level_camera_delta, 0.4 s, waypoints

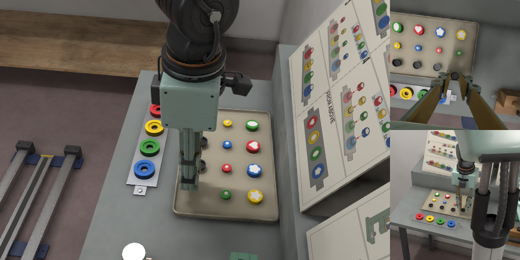R 9 573 480, 0 100 0, -10 0 -100, 26. Camera 635, 2 70 72, 100 -3 0

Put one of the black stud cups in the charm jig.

R441496532500500501474
